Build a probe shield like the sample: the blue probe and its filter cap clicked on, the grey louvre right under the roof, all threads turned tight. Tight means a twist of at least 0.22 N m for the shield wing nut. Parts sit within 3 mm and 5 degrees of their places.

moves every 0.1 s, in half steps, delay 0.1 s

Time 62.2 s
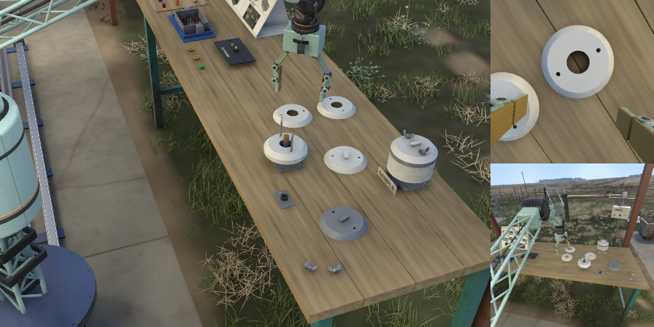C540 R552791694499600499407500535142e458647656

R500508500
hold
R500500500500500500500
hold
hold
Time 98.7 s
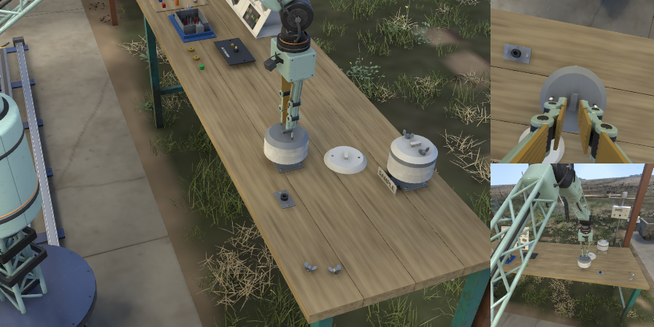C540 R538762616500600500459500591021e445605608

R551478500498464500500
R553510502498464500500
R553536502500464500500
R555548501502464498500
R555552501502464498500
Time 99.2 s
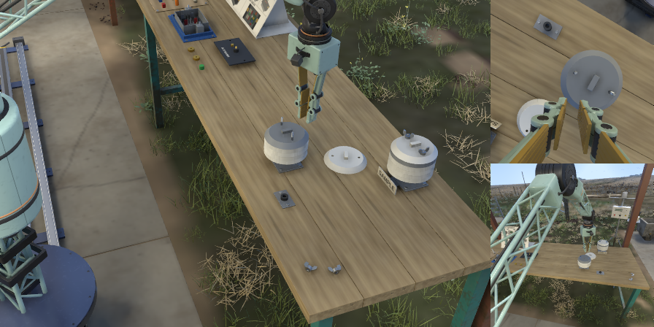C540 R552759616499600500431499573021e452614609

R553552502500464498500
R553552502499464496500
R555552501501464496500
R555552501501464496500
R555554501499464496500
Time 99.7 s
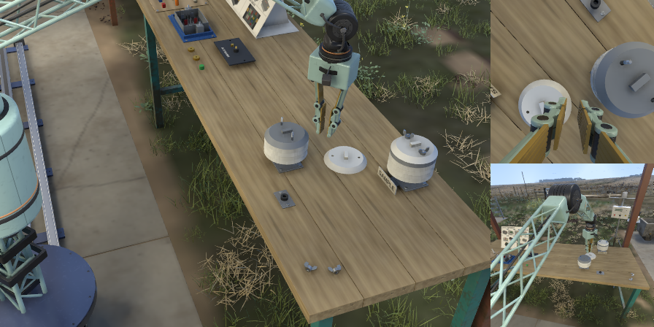C540 R566773617498600500411499545021e463634609

R551548502499466496500
R547544501501468496500
R539538501501474496500
R533532500499480496500
R522530500499486496500
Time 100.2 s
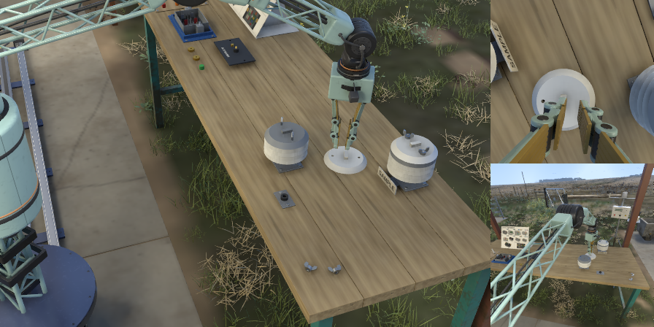C540 R579785617498600500401498516021e472655609

R512526500
R506516499502498498500
hold
R500502500500500498500
hold
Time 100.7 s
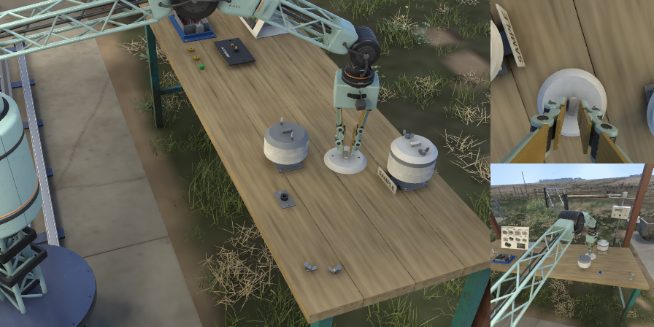C540 R583790617499600500400499509021e474662609

hold
R500510500500500500507
R500516500
R500518500
R500512500
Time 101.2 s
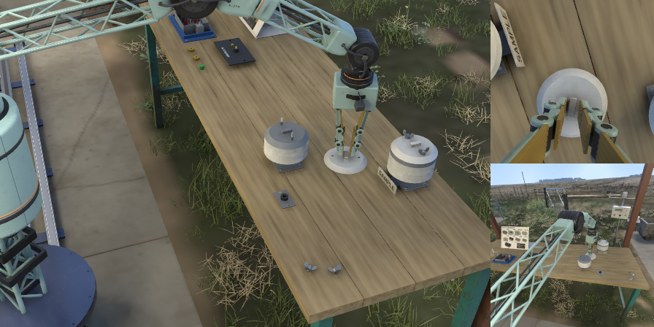C540 R583792617500600500400500509025e474662610

R500506500
hold
hold
hold
R500500500500500500472
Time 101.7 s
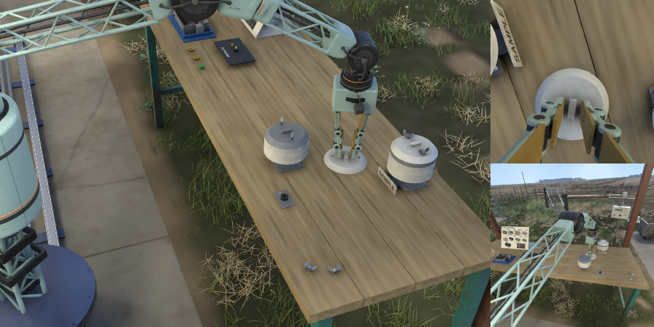C540 R582793617500600500400500509028e474663610

hold
hold
hold
hold
hold
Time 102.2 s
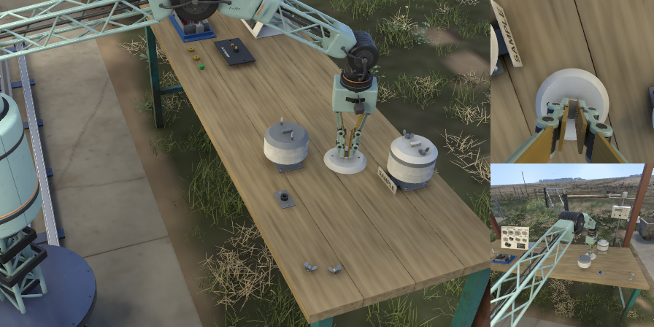C540 R582794617500600500400500509011e474663610

R500498500
R500484500
R498466500500504500500
R492446500500514500500
R485436499500524500500
R482424500500530502500
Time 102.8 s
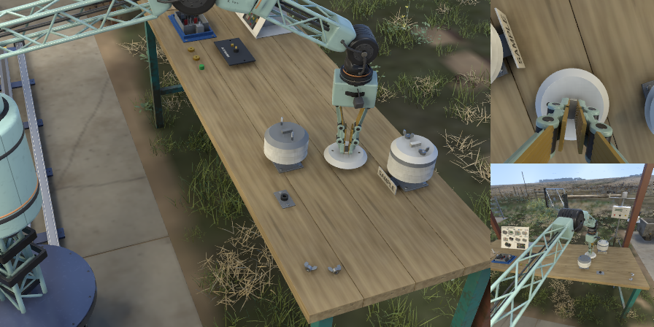C540 R582787617501600500401501514011e472657610

R480422500500534502500
R480420500501536504500
R478418500501536504500
R477422498498536502500
R471428497498536502500
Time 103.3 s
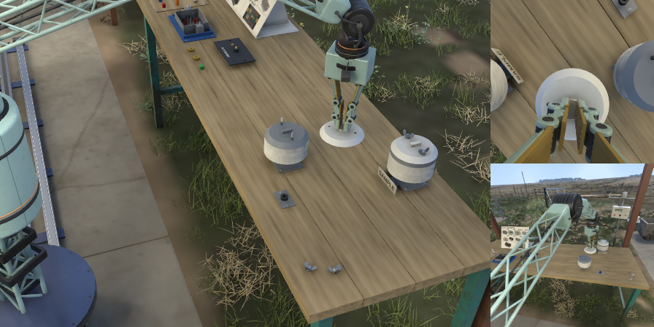C540 R576766617501600500410501544011e466639609

R457446498500536502500
R441470499501536504500
R426488498501536504500
R418496498499536504500
R416500498498536502500
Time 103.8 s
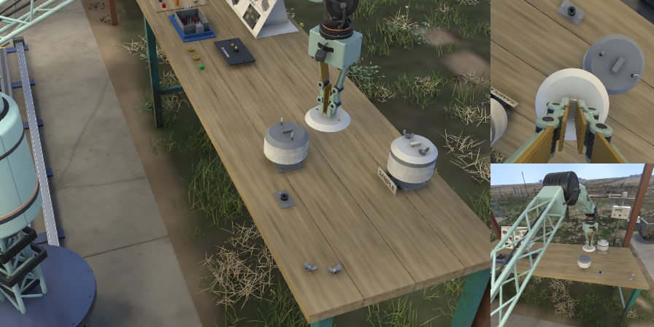C540 R563754616501600500431501572011e455619609

R420500499501536504500
R426500498501532504500
R435500498501528504500
R445504499499524504500
R459506500499518504500
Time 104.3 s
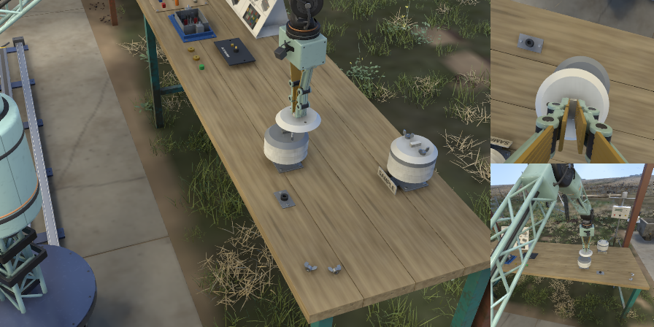C540 R542754616502600500457501590011e444603608

R478514500501510504500
R492516500
R500512500
hold
hold
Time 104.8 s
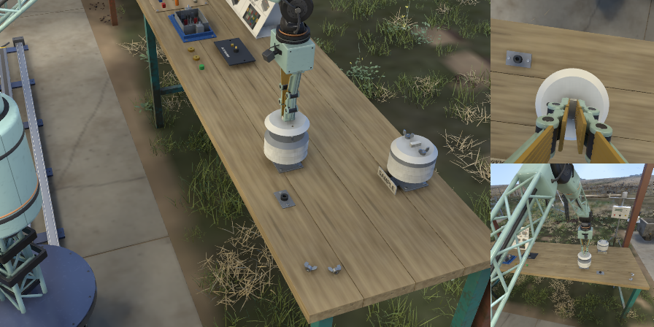C540 R536758615499600500465500594011e443601608

hold
R500502500
R500504500
R500508500
R500510500
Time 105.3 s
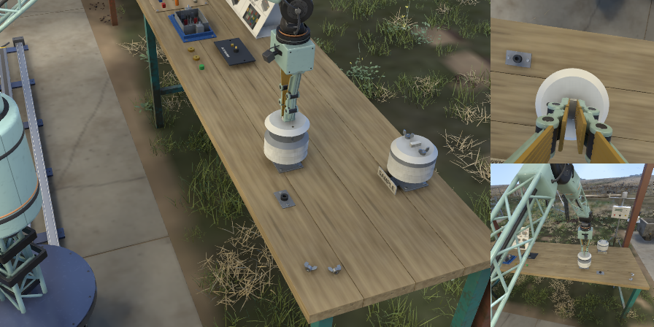C540 R536758615500600500465500594011e443602608

R500510500500500498500
R500508500
R500508500
hold
hold
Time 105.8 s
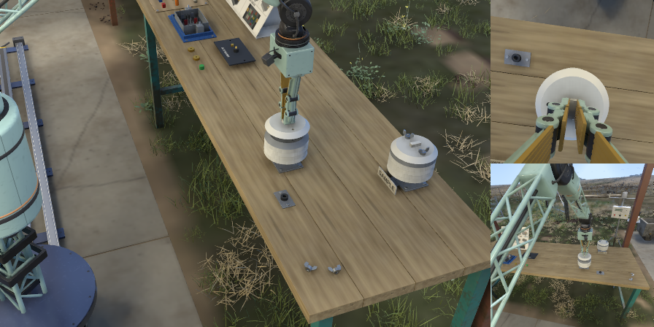C540 R536761615500600500465500594011e444602609

hold
hold
R498514500
R500526500
R500530500
R500520500
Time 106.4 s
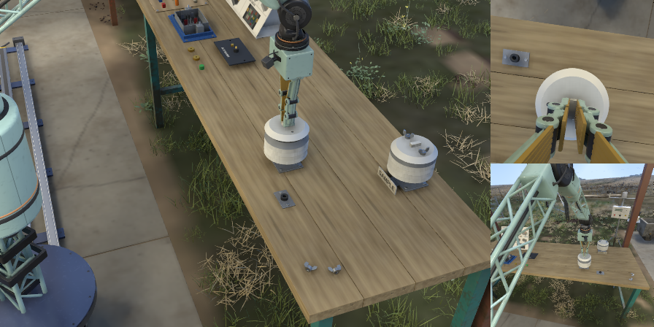C540 R536763616500600500465500594011e445604609

R500508500
hold
hold
R500502500500500500510
hold
hold
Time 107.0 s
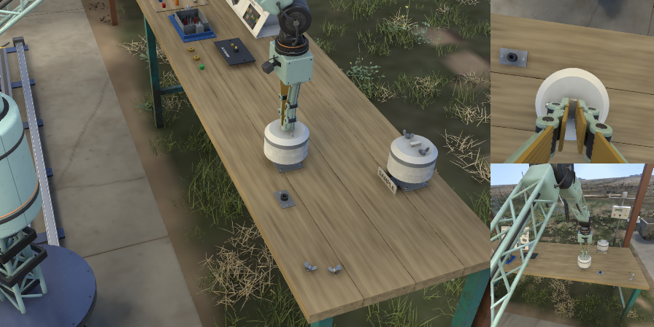C540 R536766615500600500465500594011e446605609

hold
hold
hold
R500490500
R500474498
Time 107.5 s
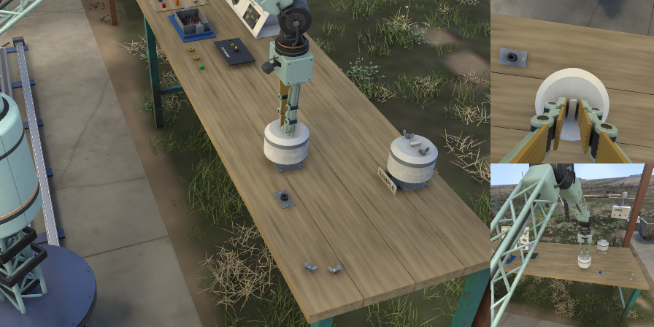C540 R536766615500600500465500594021e446606609

R503462483497506496500
R510464457497518493500
R514470436493526487500
R520472423493530485500
R519476421491532483500
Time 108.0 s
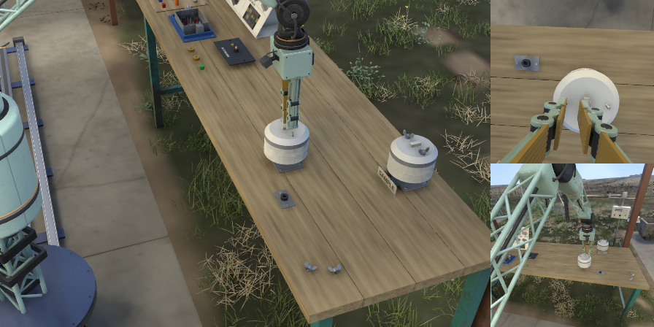C540 R538758607506600497476504597021e441600605

R521490419489534484500
R519504421488534482500
R519516419488534482500
R519526419488534482500
R521530419488534482500
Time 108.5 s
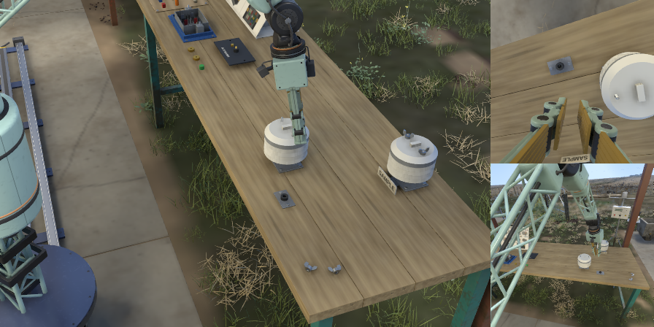C540 R543757585518597486509513599021e439597598

R519530421488534482500
R519530421488532482500
R519532419488532482500
R519530421488534482500
R521530420486534482500
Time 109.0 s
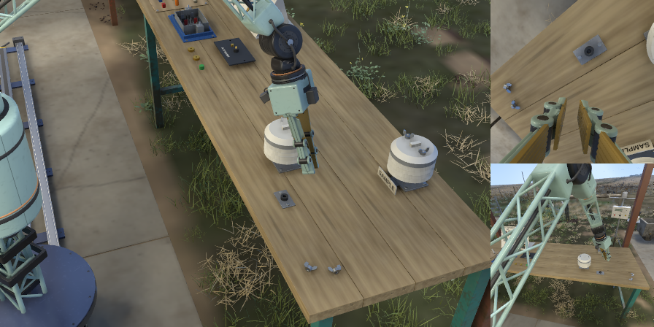C540 R549765563526592472541516590021e444603592

R521530419486534482500
R521530419488534482500
R521530419488534480500
R519532419486534480500
R519528419486534482500
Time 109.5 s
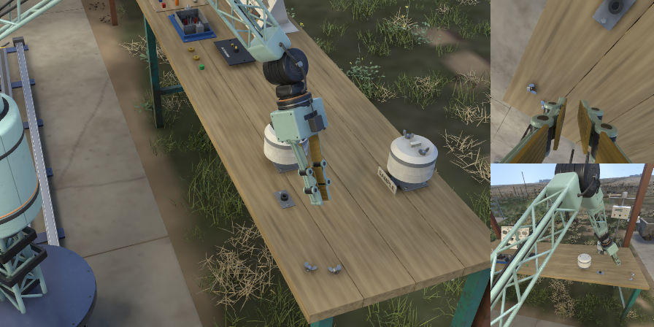C540 R554773541528585456570514570021e452614586

R519530419486534482500
R521530420486532482500
R520530425488530482500
R517528429488528482500
R514524438489526484500
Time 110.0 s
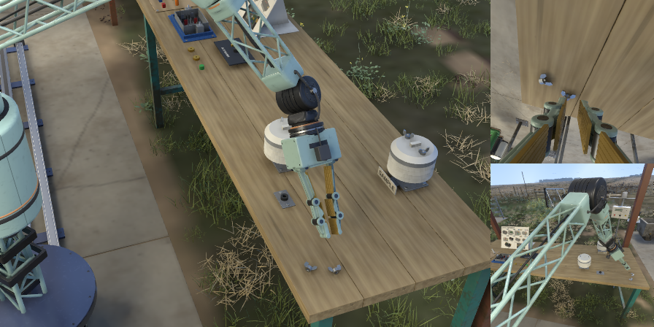C540 R559781520524577441589507544021e460629580

R513520451491520487500
R508518466492514491500
R505520483
R503520495
R500508500498500498500
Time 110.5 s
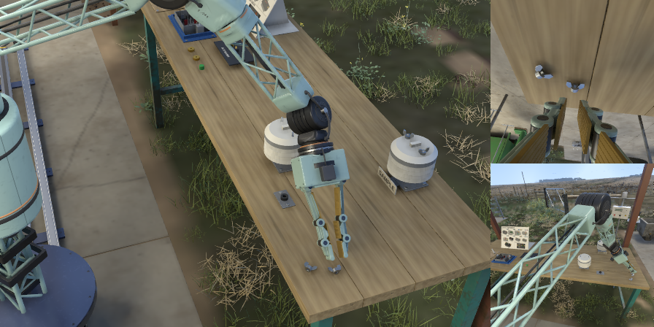C540 R562787508519572433596501528021e465640577

hold
hold
hold
R500510500500500500525
R500520500
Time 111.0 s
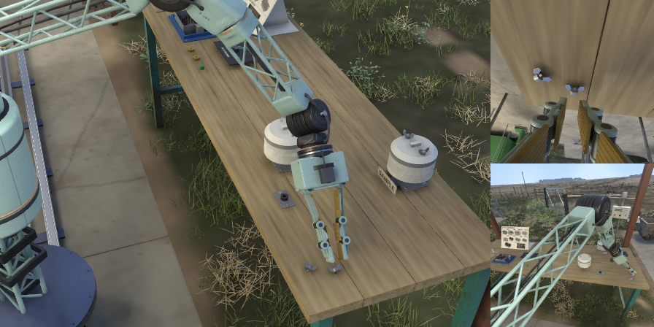C540 R562788508520571432596500528021e465641577

R502528500
R500528500
R500524500
R500518500
hold
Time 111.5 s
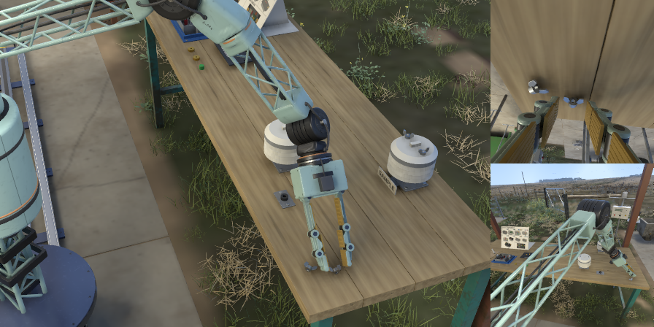C540 R562795508520571432596500528046e467646577

R500504500
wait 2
R500500500500500500460
R500500500500500500460
R500500500500500500460
R500500500500500500460
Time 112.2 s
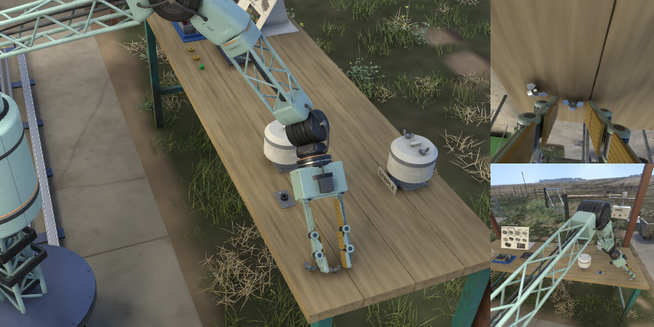C540 R562796508520571432596500528045e468647577

R500500500500500500466
hold
R500492502
R499478506502500502500
R496470521511500504500
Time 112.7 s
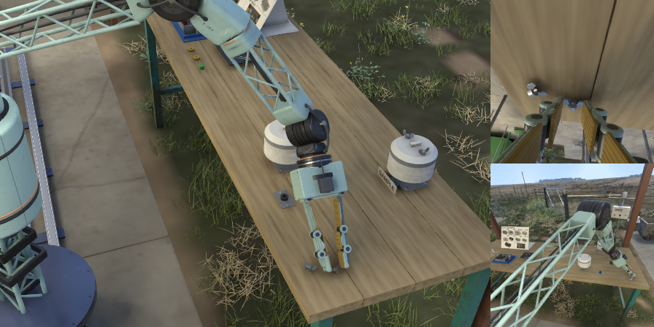C540 R562795508520571432596500528032e468647577

R490472543522500506500
R485474560529500511500
R485474570535498514500
R484474574540498515500
R484474576541500512500
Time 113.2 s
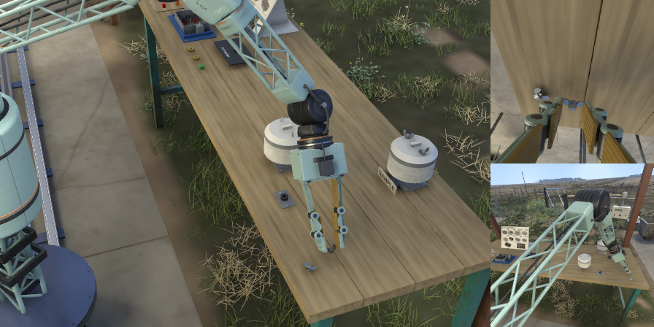C540 R559788520516583446596501529032e463635578

R485474578541500512500
R485472578542500514500
R482472577542498514500
R484474576541498512500
R484472576541500512500
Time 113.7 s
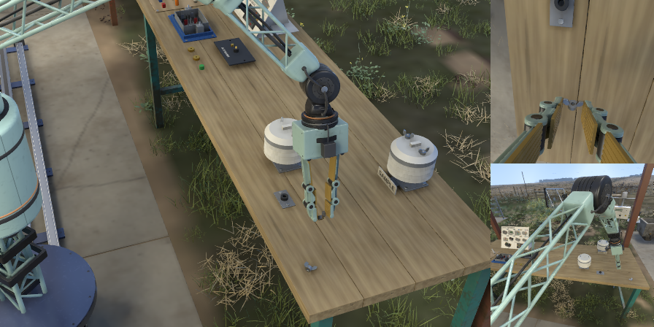C540 R554781541506597476595502531032e458626576

R485472578542500514500
R485472578543498514500
R484474576543498512500
R482474577542500514500
R484472576542500514500
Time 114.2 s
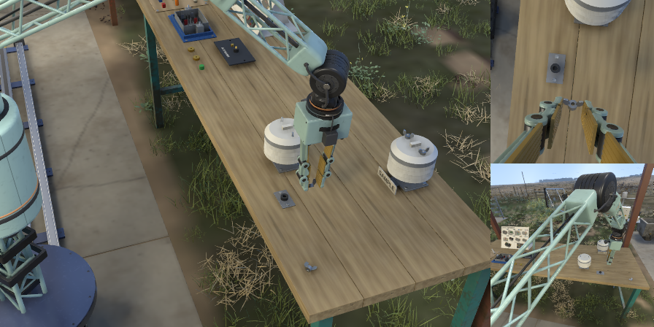C540 R550773562495599509595501532032e457625572

R485472578542498514500
R485470578543498512500
R483472579543500512500
R482472577542500514500
R485474572539498513500
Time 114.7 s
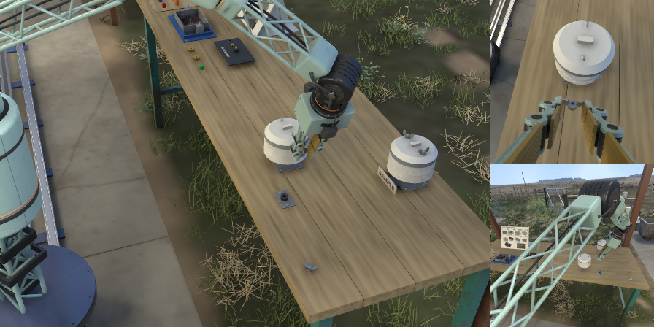C540 R546765583484590541594501534032e459630569

R486476566537498511500
R486482556533500510500
R490490545528500509500
R494500530520500506500
R496514513511500504500
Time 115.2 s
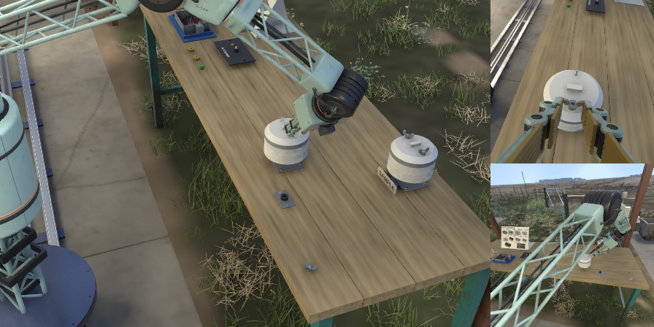C540 R542759599476574563594500535032e462638567

R498516502
hold
hold
hold
R500502500
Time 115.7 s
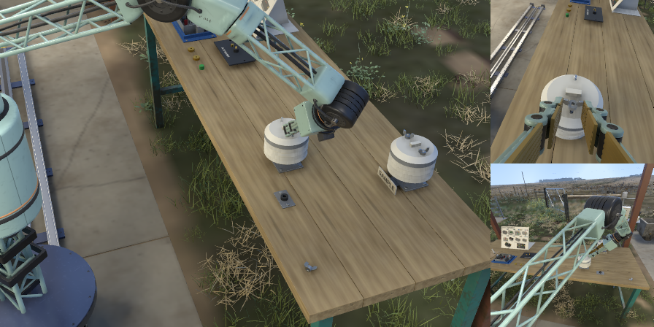C540 R542762601475570567594500535032e464642566

R500506500
R500510500
R500510500
R500510500
R500508500
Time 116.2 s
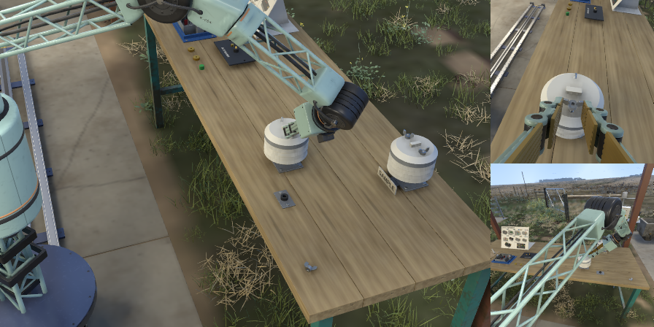C540 R542764601475570567594500535032e464643566

R500508500
R500508500
R500506500
hold
R500500500
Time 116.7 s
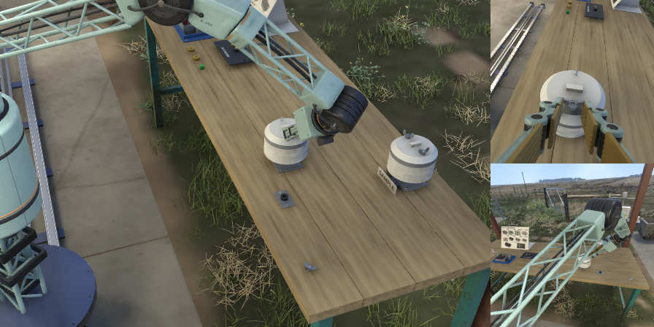C540 R541766601475570567594500535032e465644566

hold
hold
R500500500500500500510
hold
hold
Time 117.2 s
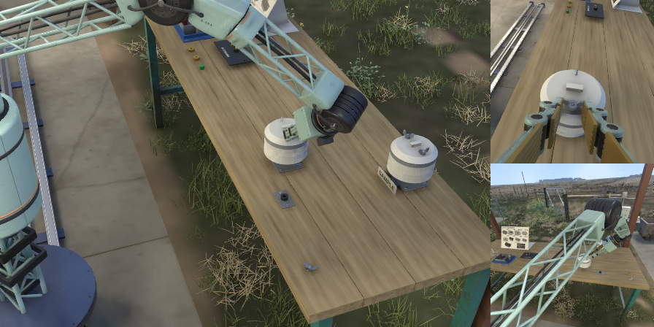C540 R541766601475570567594500535033e465644566

hold
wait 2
R502498500498500498500
R502496498491500498500
R500494498485500495500
R500494498478500492500
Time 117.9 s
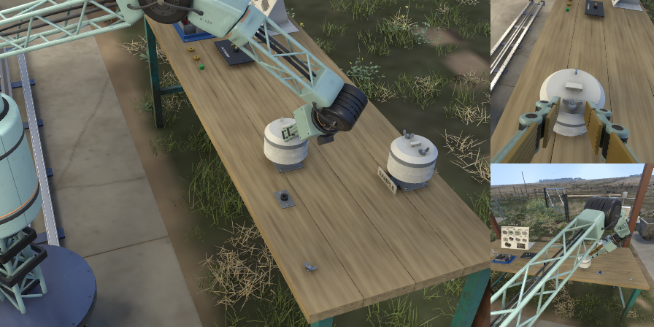C540 R542766600476572565594500535043e464643567

R501492496471500489500
R503490495465500488500
R503490493461500487500
R503490493460498485500
R499492494460498485500
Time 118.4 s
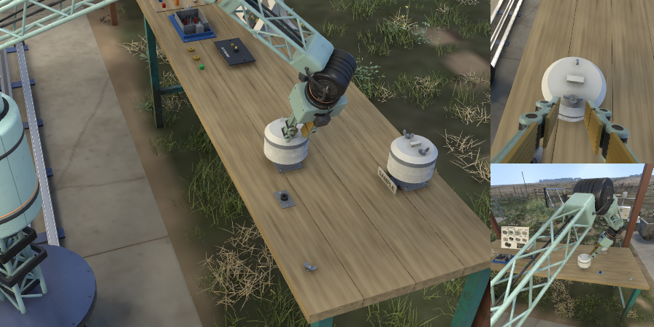C540 R542764599484588545594500534043e458626577

R493496497461500487500
R490498500463500489500
R488500502465500488500
R490502502469500490500
R491502504474500493500
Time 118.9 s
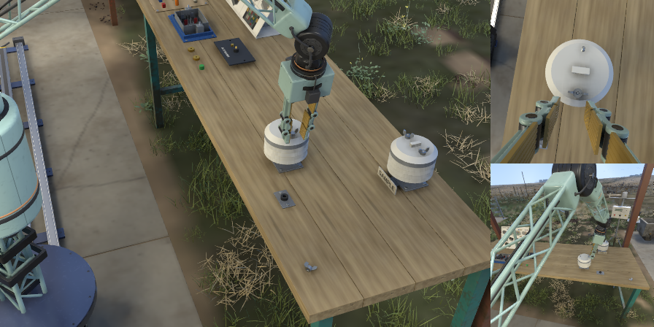C540 R541763598495599516594499534043e450610591

R494500503481498496500
R494500501487498496500
R498502500491500498500
hold
hold
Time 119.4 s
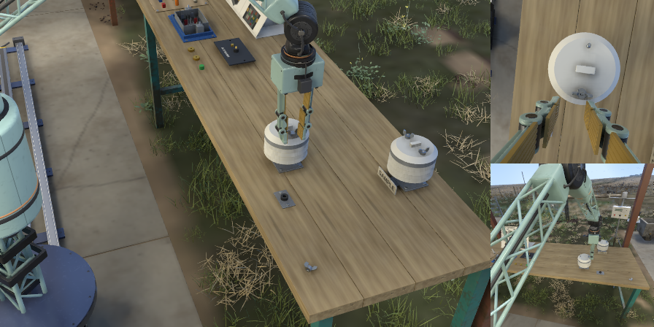C540 R539763599500600501594500535043e446605598

hold
R500500500500500500460
R500500500500500500460
R500500500500500500460
R500500500500500500461
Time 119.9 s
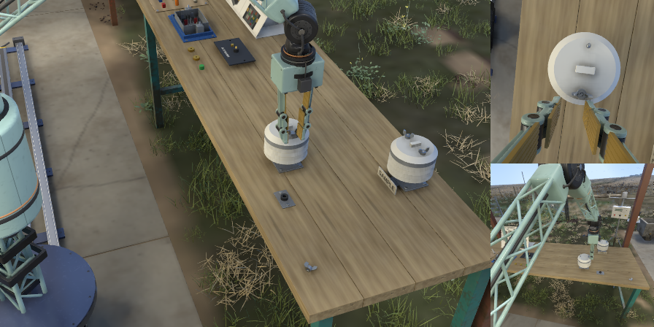C540 R539763599500600500594500535033e446606599

hold
hold
R498500500500498500500
R490500502500492500500
R479500508500486500500
